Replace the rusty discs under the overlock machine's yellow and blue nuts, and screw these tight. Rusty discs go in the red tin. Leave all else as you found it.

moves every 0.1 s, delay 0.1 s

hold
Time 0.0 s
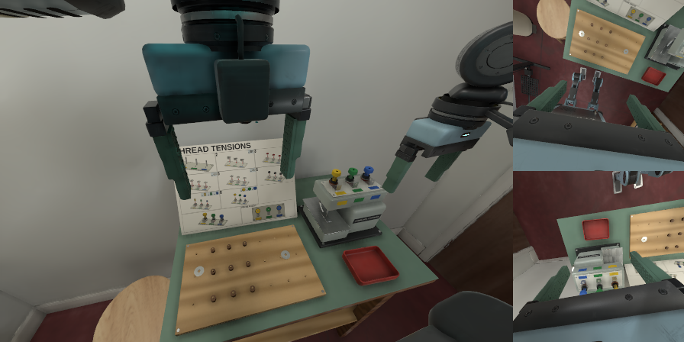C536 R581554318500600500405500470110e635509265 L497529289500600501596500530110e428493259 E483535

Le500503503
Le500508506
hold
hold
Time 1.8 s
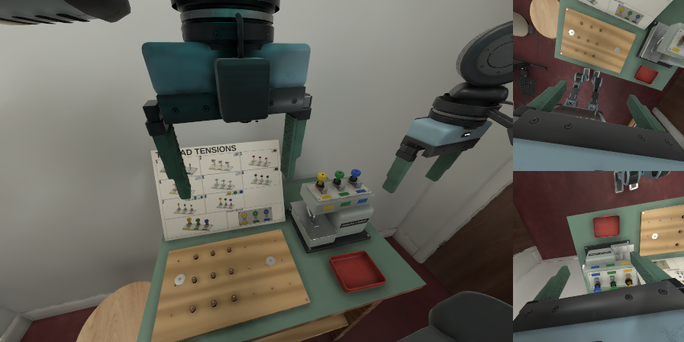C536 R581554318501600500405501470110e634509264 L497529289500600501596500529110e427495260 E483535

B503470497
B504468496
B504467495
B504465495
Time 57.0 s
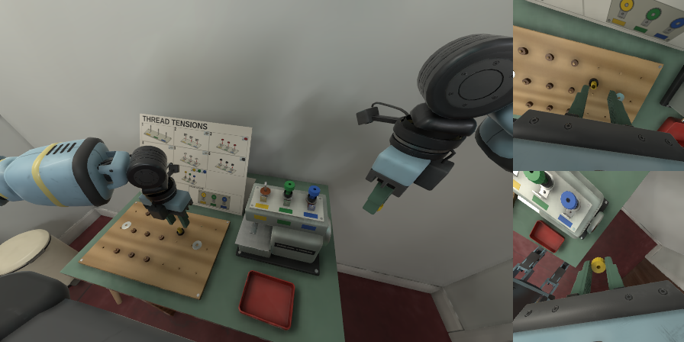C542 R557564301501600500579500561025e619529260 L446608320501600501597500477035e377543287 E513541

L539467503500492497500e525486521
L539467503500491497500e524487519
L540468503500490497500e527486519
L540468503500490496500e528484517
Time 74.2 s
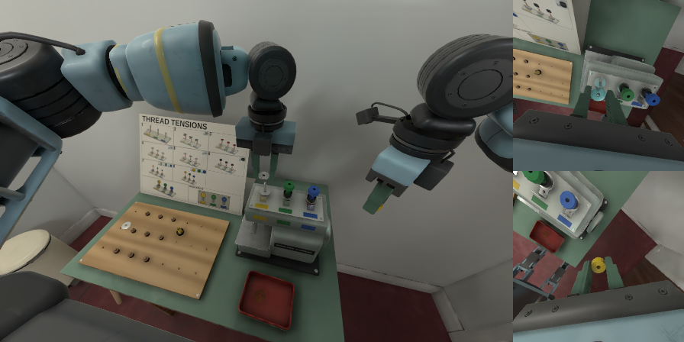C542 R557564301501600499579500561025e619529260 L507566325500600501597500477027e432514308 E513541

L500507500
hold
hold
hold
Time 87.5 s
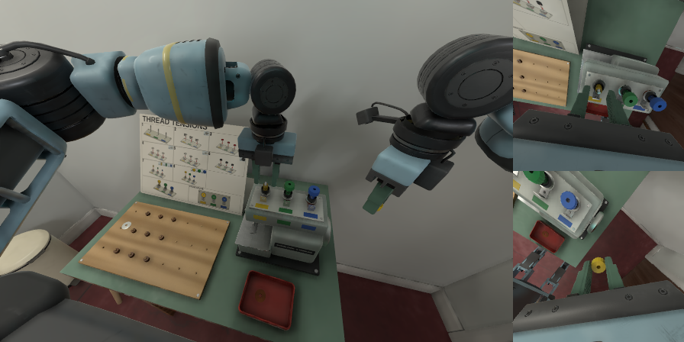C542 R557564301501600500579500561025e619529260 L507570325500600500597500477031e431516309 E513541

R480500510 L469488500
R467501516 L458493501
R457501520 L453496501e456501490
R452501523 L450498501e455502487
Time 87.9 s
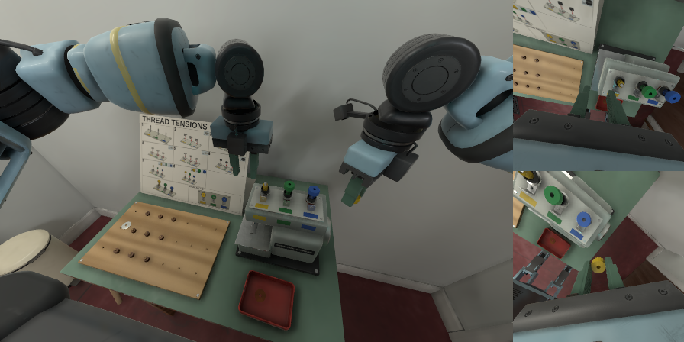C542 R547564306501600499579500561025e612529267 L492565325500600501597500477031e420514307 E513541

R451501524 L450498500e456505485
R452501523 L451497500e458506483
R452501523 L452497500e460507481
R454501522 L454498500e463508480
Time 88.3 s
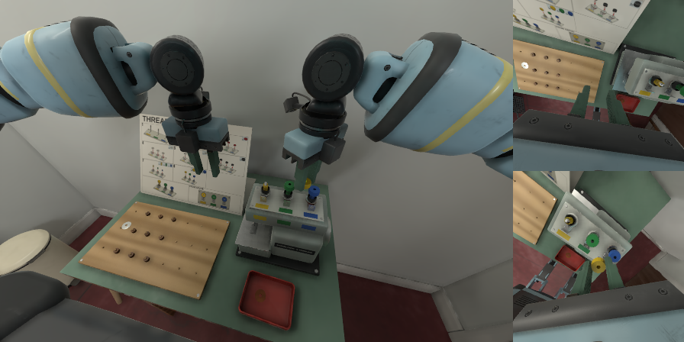C542 R525565316501600499579500561025e592527278 L470564325500600501597500477031e400516300 E513541

R458502520 L458498501e468509481
R469503516 L467497501500500500500e475508484
R481506510 L479498500e485504489
R492509505500500501500 L490500499
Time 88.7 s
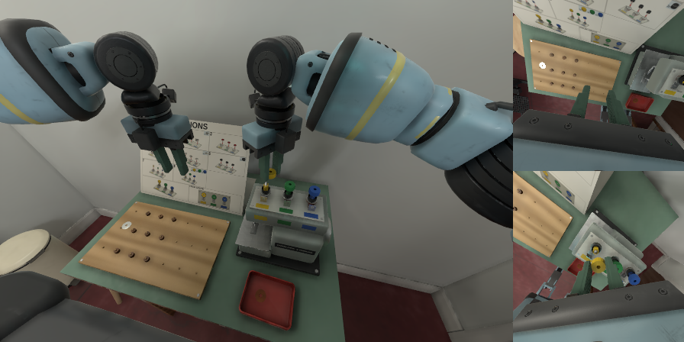C542 R509566324501600500579499561025e573526283 L454563325501600501597499477031e386520292 E513541

R498511501
R500507500
hold
R500500500
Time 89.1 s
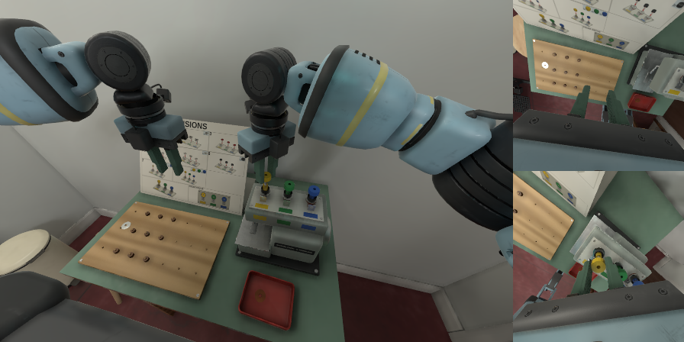C542 R507569325501600499579500561025e571528284 L452563325500600501597500477031e384520290 E513541

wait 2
R501502501
R500505501
R500505501
R500504500
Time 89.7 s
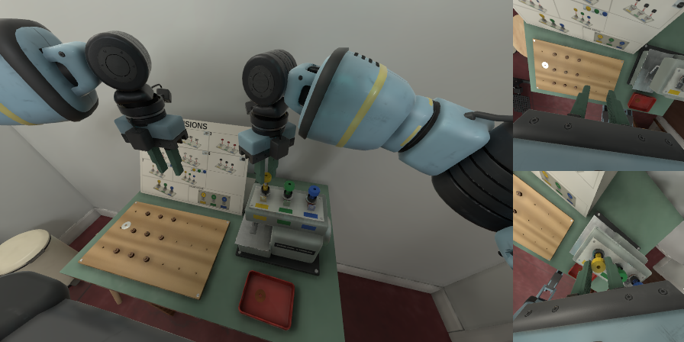C542 R508570325500600499579500561025e571529284 L452563325500600501597500477031e384520290 E513541

R500504500
R500504500
hold
hold
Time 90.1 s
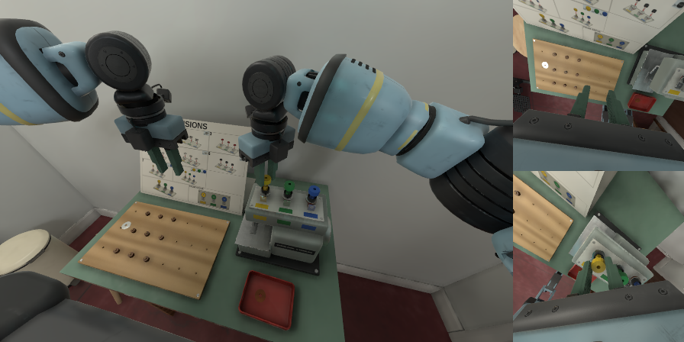C542 R508572325501600499579500561025e571530284 L452563325500600501597500477031e384520290 E513541

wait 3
R501501501501522500500e502495499
R501501501501544500500
R501501501500552500500
R501501500500553500500
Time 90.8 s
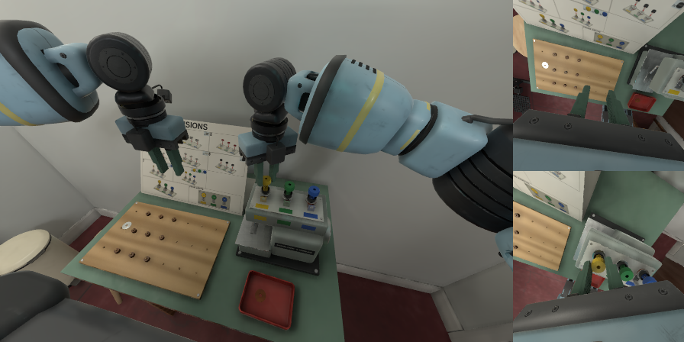C542 R508573325500600500594500533025e572529284 L452563325500600501597500477031e384520290 E513541

R501501500500552499500e501496499
R501501500500552499500
R501501500500552500500
R501501500500553500500e501494500 L500499501
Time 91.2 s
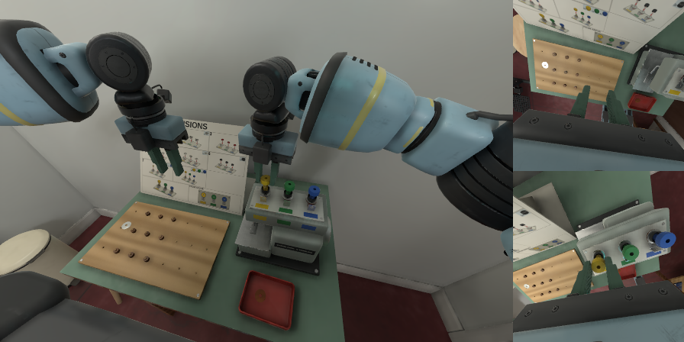C542 R508572325500600500590500455025e572528284 L452563325500600501597500477031e384520290 E513541

R501501500499553500500
R501501500499552500500
R501501500500552499500e499496499
R501501499500553499500
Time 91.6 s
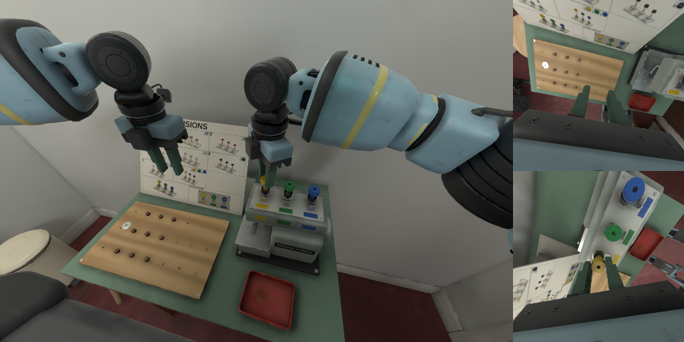C542 R508572325500600500531500405025e572526283 L452563325500600501597500477031e384520290 E513541

R501501499499552500500e500494499
R501501499499552500500
R501501499500552500500
R500501499500552500500e500495499
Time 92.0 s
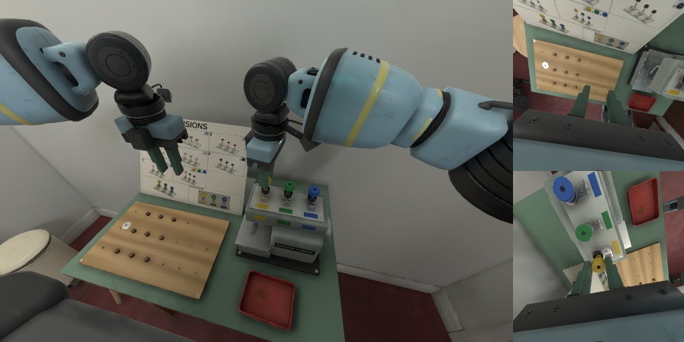C542 R508572325500600500453500412025e572524283 L452563325500600501597500477031e384520290 E513541

R500501499499552500500
R500501499499552500500
R500501499499552500500e498493499
R500501499499553500500
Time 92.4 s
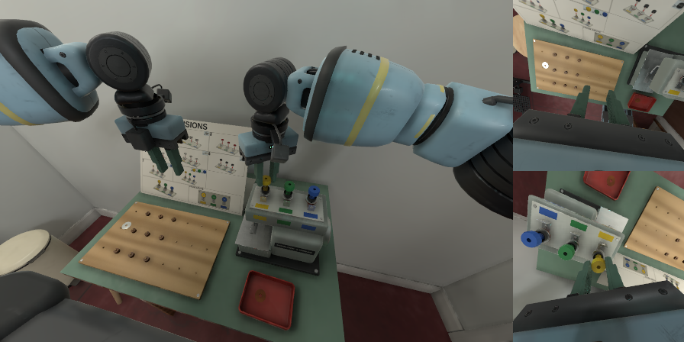C542 R508572325500600500404500472025e572522282 L452563325500600501597500477031e384520290 E513541

R500501499500552500500
R500501499500552499500e499494498
R499501500499552500500
R499501500499552500500e496491498
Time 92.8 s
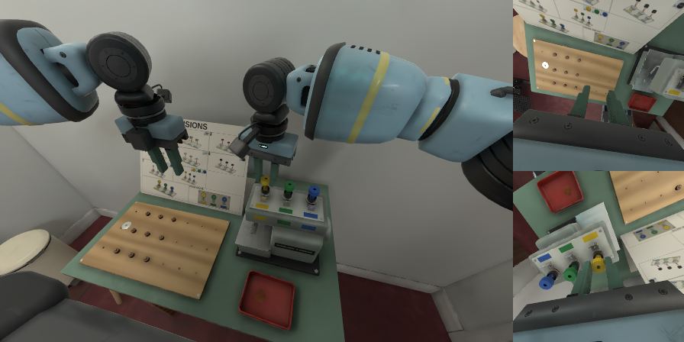C542 R508572325500600501413500549025e571519282 L452563325500600501597500477031e384520290 E513541

R499501500500552500500
R499502500500553500500
R499502500499552500500e497493498
R499502500500548500500
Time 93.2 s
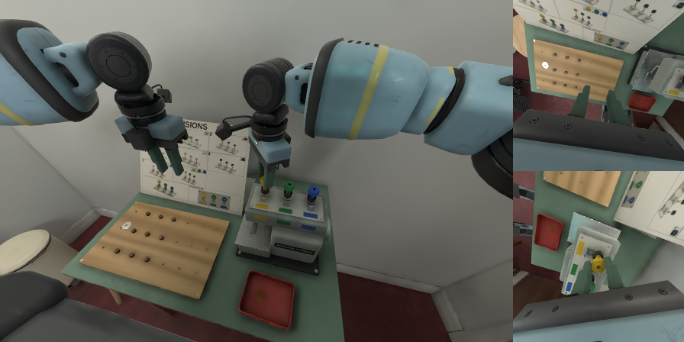C542 R508572325500600500475500597025e571516281 L452563325500600501597500477031e384520290 E513541

R499502500500530500500
R499501500499510500500
hold
R499501500500500500500
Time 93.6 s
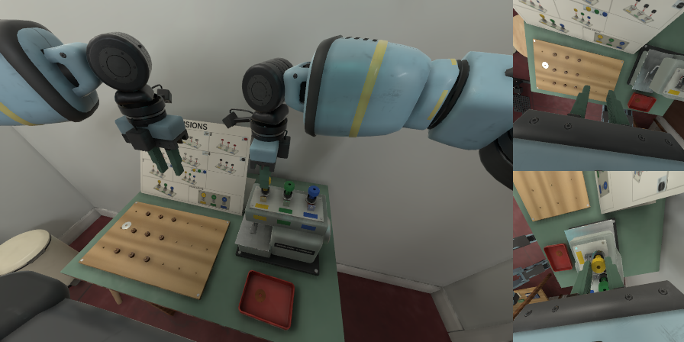C542 R508572325500600500521500598025e570514280 L452563325500600501597500477031e384520290 E513541

hold
hold
R500500500500500500500
hold
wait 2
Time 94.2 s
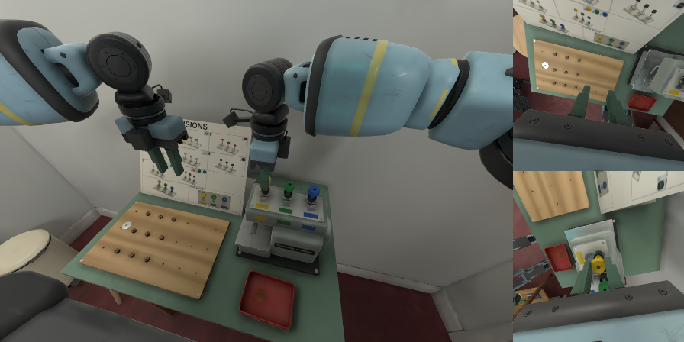C542 R508572325500600500522500598025e570514280 L452563325500600501597500477031e384520290 E513541

R499501500500488500510
R499501500500475500509
R500501500500461500500
R500500500500451500500e501506502
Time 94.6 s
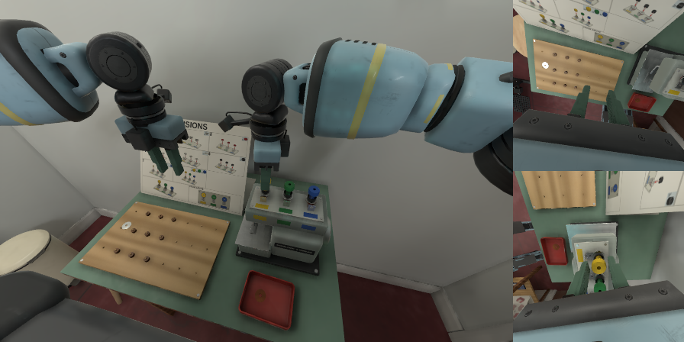C542 R507573325500600500496500600034e570515281 L452563325500600501597500477031e384520290 E513541

R500500500500447500500
R500500500500445500500
R500500501500445500500e502507501
R500500500500446500500
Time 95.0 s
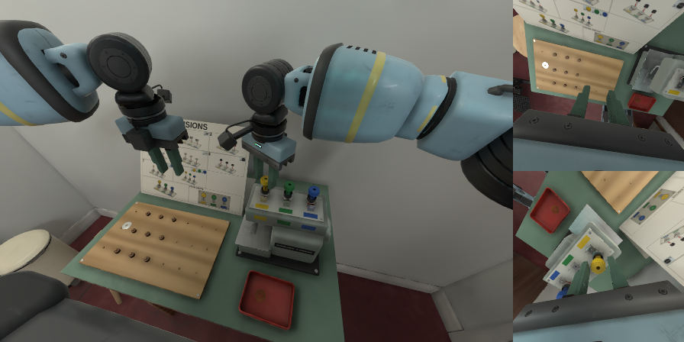C542 R508573325500600500424500565034e571519282 L452563325500600501597500477031e384520290 E513541

R500500500500446500500e501505501
R501500500500445500500
R501500500500445500500
R500501500500445500500e501505501
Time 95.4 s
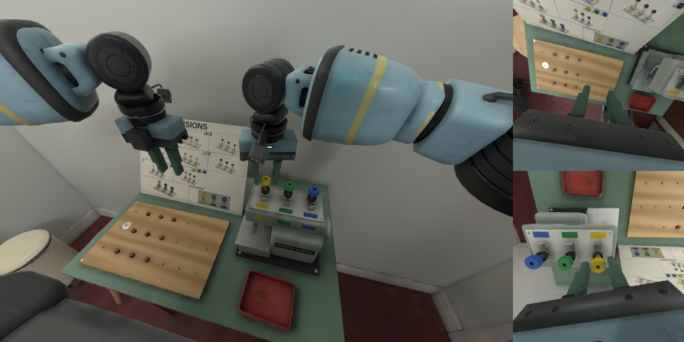C542 R508573325500600500401500488034e571521282 L452563325500600501597500477031e384520290 E513541

R500500500500446500500
R500500500500446500500
R500501500500445500500e500505501
R500500500500445500500
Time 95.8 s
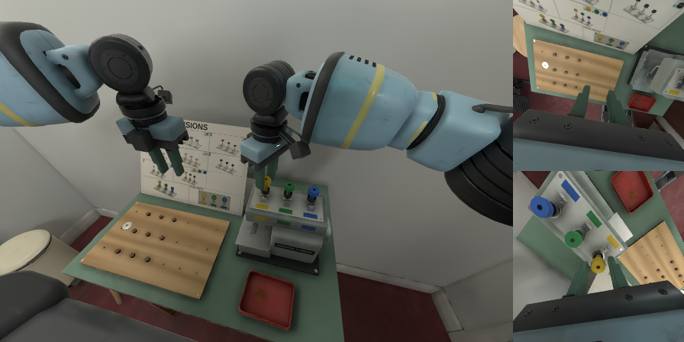C542 R508573325500600500442500418034e572525283 L452564325500600501597500477031e384520290 E513541

R500500500500445500500
R500500500500445500500e500503501
R500500500500446500500
R500500500500446500500
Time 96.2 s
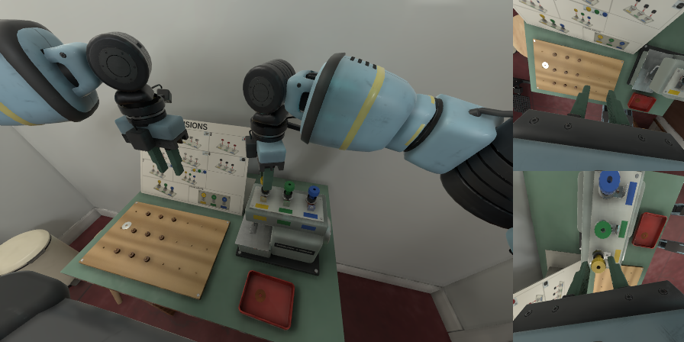C542 R508573325500600500522500402034e572526283 L452563325500600501597500477031e384520290 E513541

R500501500500446500500e499503501
R500500500500445500500
R500500500500445500500
R500500500500445500500e501504500
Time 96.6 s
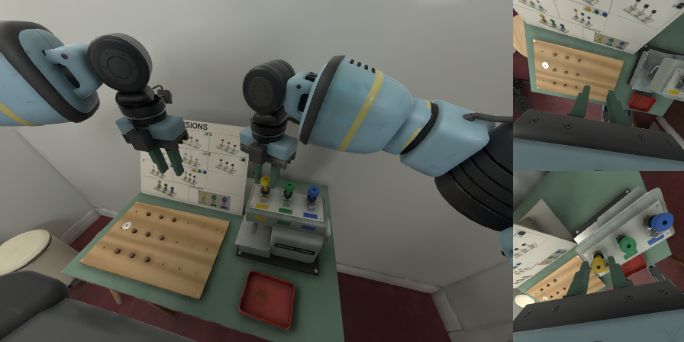C542 R508573325501600500587499451034e571528284 L452563325500600501597500477031e384520290 E513541

R500500500500446501500
R501500500500446501500e502501500
R501500500500445500500
R500500500500449500500
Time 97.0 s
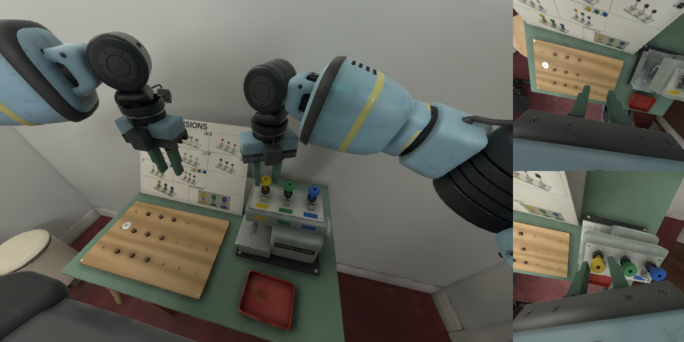C542 R508573325500600500595500531034e572529284 L452563325500600501597500477031e384520290 E513541

R499500500500469500500
R500500500500489500500
hold
hold
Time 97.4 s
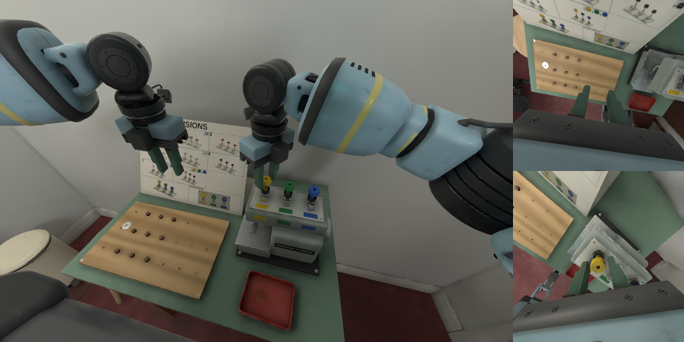C542 R508573325501600500576500565034e571530284 L452563325500600501597500477031e384520290 E513541

hold
R500500500500500500485
hold
hold
hold
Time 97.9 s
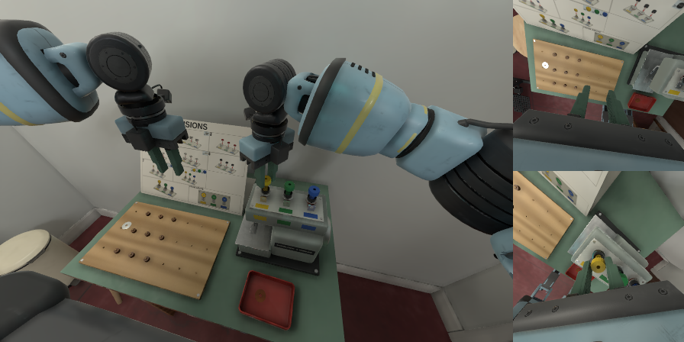C542 R508573325501600500576500565025e571531284 L452563325500600501597500477031e384520290 E513541

R500500501500512500500
R500500500500534500500e501495499
R500500500501548500500
R500500500500552500500
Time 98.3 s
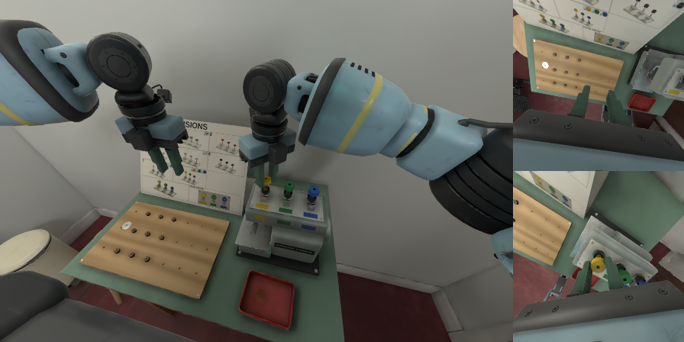C542 R508573325500600500589500545025e571530284 L452563325500600501597500477031e384520290 E513541

R500500500500553500500
R500500500500553499500e500495499
R500500500500552499500
R500500500500552499500
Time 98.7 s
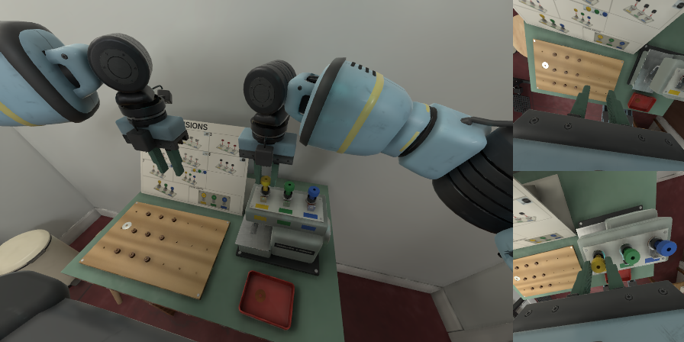C542 R508573325500600500594500467025e572529284 L452563325500600501597500477031e384520290 E513541

R501500500500553500500e500496500
R501500500500553500500
R501500500500552499500e499495500
R501500500499552499500
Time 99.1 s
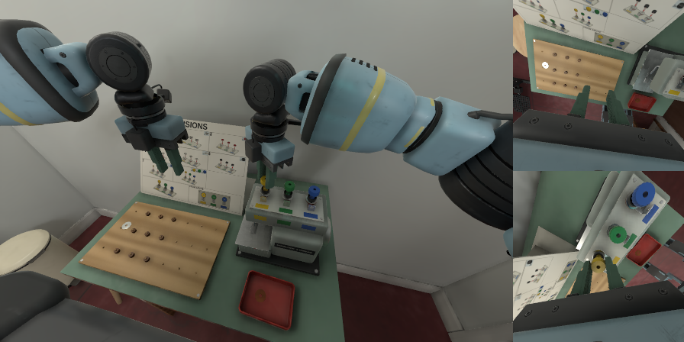C542 R508573325500600500542500409025e572527283 L452563325500600501597500477031e384520290 E513541

R501500500499553500500e499495500
R501500500500553500500
R501500500500553500500e499494499
R500500499500552500500
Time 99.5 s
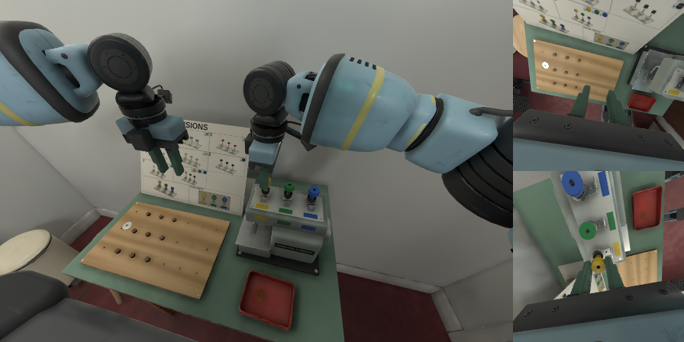C542 R508574325500600500464500407025e572526283 L452564325500600501597500477031e384520290 E513541

R500500499499553500500
R500500499499553500500e499494499
R500500499500552500500
R500500499500552500500e500492498
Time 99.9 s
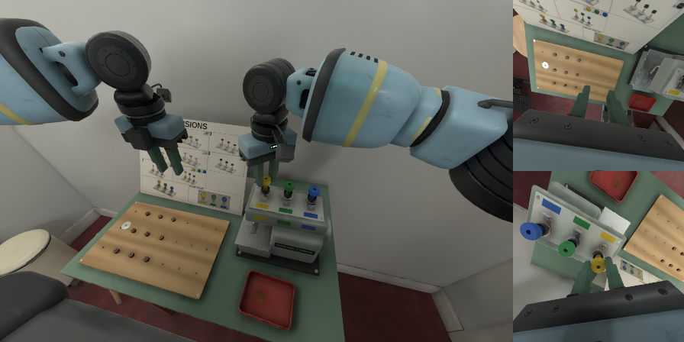C542 R508573325500600500408500462025e572523283 L452563325500600501597500477031e384520290 E513541

R500500499499553500500
R500500499499553500500
R500500499500553500500e499492498
R500500499500552500500
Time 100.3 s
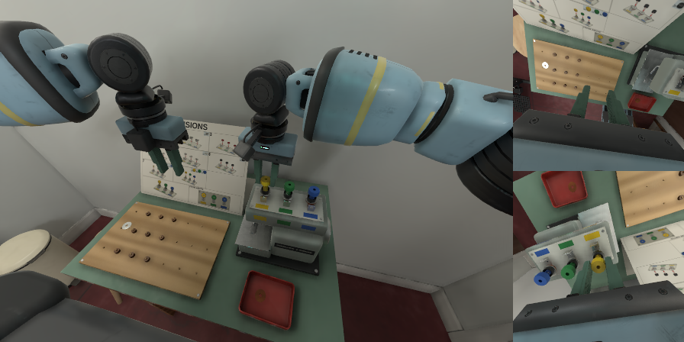C542 R508573325500600500408500540025e572521282 L452563325500600501597500477031e384520290 E513541

R499500499500552500500
R499500499499553500500e498493498
R499500499499553500500
R499500499500552499500
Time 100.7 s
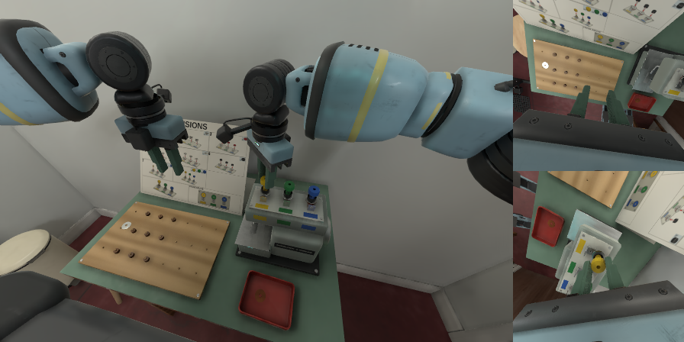C542 R508573325500600500465500594025e571517281 L452563325500600501597500477031e384520290 E513541

R499500499500540499500e496492498
R499500499500519500500
hold
hold
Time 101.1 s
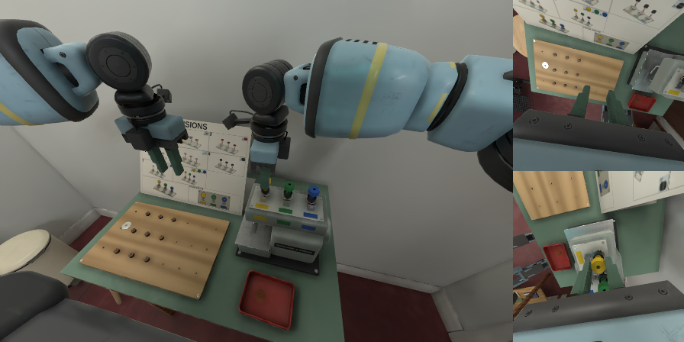C542 R508573325501600500521500598025e570514280 L452563325500600501597500477031e384520290 E513541

hold
hold
R499500500500488500510
R499500500500475500508
R499500500500461500500
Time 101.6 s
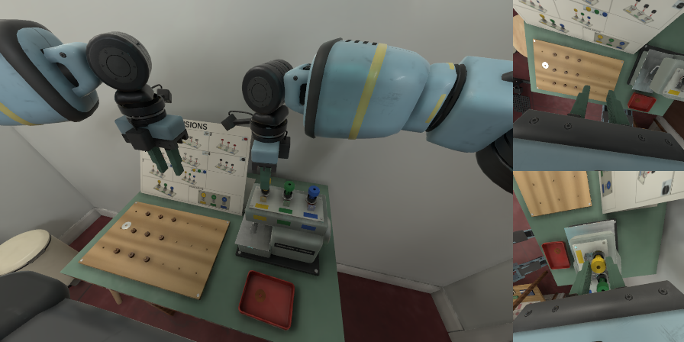C542 R508573325501600500510500600034e570515280 L452563325500600501597500477031e384520290 E513541

R501500500500451500500e502506502
R501500500499447500500
R500500500500446501500
R500501500500445501500e500507503
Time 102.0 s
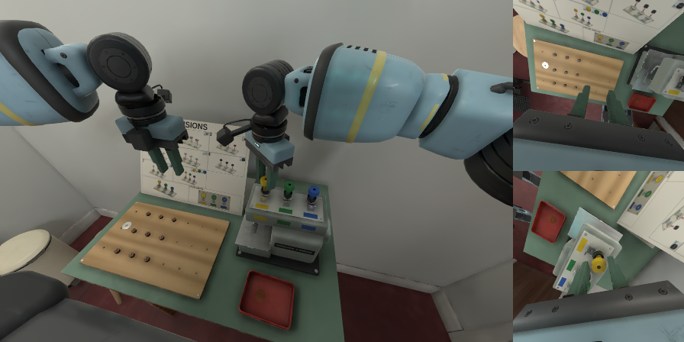C542 R508573325500600500440500580033e571518282 L452563325500600501597500477031e384520290 E513541

R501500500500445500500
R500500500500446500500
R500500500500445500500e500504501
R500500501500445500500
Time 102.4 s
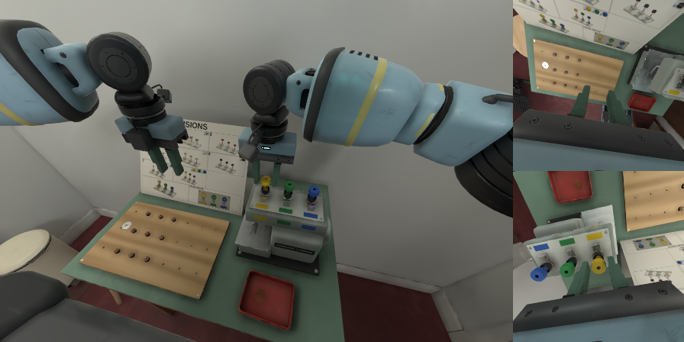C542 R508573325500600500400500509033e572522282 L452563325500600501597500477031e384520290 E513541

R500500500500446500500
R500501500500446500500e500505501
R500500500500445500500
R500499500500445500500
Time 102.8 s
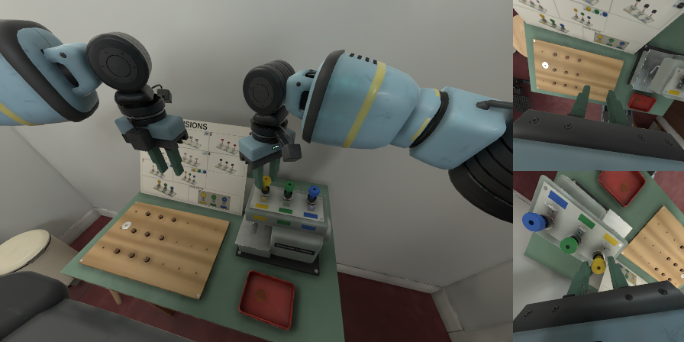C542 R508573325500600500426500432033e572523283 L452563325500600501597500477031e384520290 E513541

R500500500500445500500e500505501
R500500500500445500500
R500500500500446501500e500503501
R500501500500446500500
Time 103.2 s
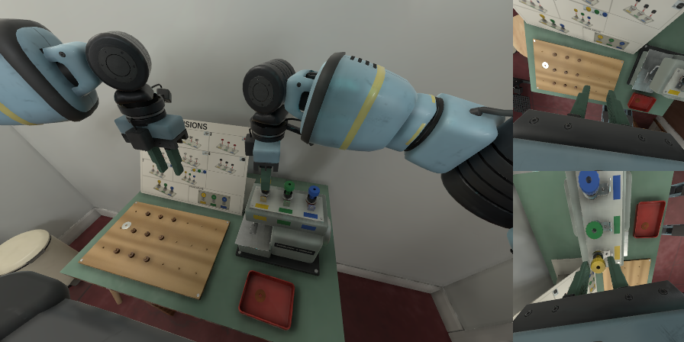C542 R508573325500600500501500400033e572526283 L452563325500600501597500477031e384520290 E513541

R500500500500445500500
R500500500500445500500e499503501
R500500500500446500500
R500500500500446500500
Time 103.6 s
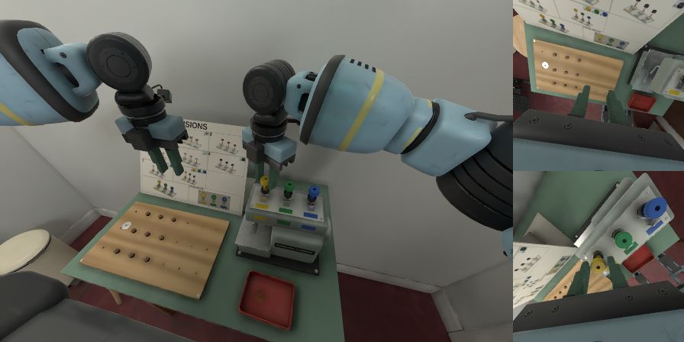C542 R508573325501600500575499434033e572528284 L452563325500600501597500477031e384520290 E513541

R500500500500445501500e501501500
R500500500500445501500
R500500500500445500500
R500501500500446500500
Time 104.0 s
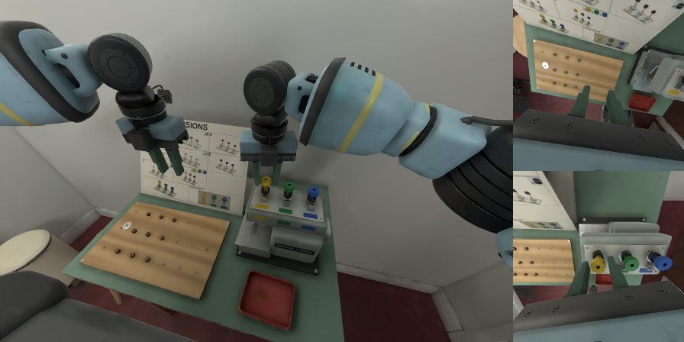C542 R508574325500600500599500511033e572529284 L452564325500600501597500477031e384520290 E513541

R500500500500449500500e502501499
R500500500500468500500
hold
hold
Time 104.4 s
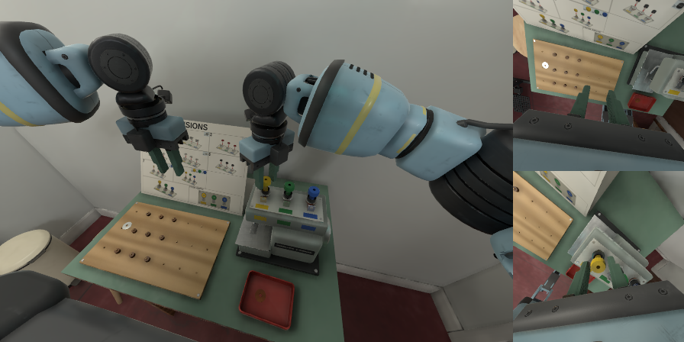C542 R508574325501600500576499565033e571530284 L452564325500600501597500477031e384520290 E513541

R500500500500500501500
hold
hold
hold
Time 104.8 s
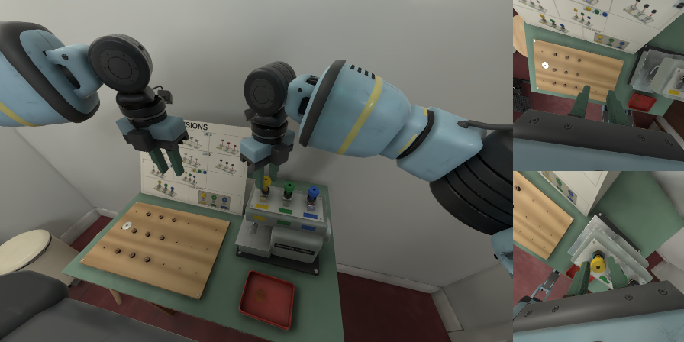C542 R508574325500600500576500565033e572531284 L452564325500600501597500477031e384520290 E513541

R500500500500500500486
hold
hold
hold
R500500500500512499500
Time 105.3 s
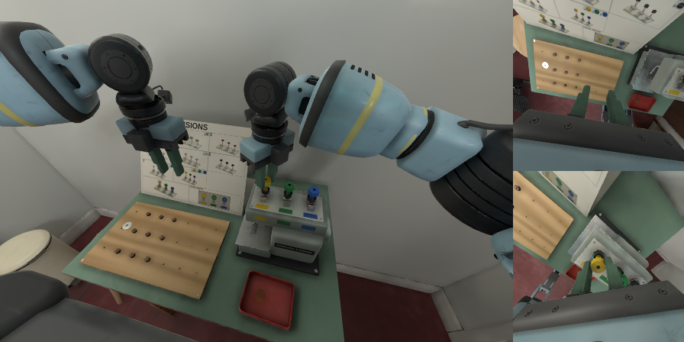C542 R508574325500600500576500565025e572531284 L452564325500600501597500477031e384521290 E513541

R500500500500534499494
R500500500500548500500e500497500
R500499500500552500500
R500499501500553500500
